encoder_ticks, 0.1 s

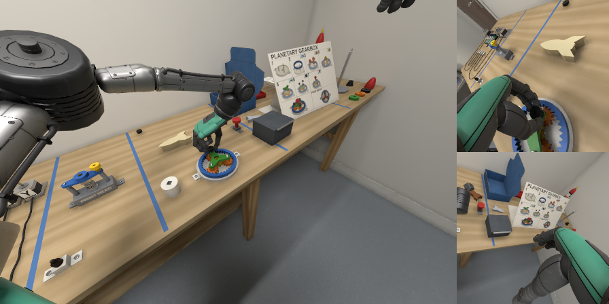R joints 137 41 -71 91 -90 101 -137, 520 -141 388, 0 1 -100, 99 16 1, 96, tips 15 -12 123, 21 106 124, 4 106 125, -13 107 122, -28 104 102. L joints 127 22 -121 76 101 -108 156, 571 206 58, 0 0 -100, 36 -93 0, 18, tips 15 -29 124, 24 -62 125, 7 -62 125, -10 -43 56, -22 -42 50. Torso joints 141. Base. Camera 205 24 384, 72 23 -66, 25 -97 -7
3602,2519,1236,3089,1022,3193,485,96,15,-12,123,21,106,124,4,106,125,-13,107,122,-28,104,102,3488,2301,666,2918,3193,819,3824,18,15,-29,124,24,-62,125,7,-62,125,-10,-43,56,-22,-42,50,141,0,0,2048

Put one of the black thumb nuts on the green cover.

3602,2519,1236,3089,1022,3193,485,96,15,-12,123,21,106,124,4,106,125,-13,107,122,-28,104,102,3492,2307,665,2935,3180,829,3815,2,18,-43,120,23,-55,123,6,-54,121,-10,-43,56,-22,-42,51,141,0,0,2048
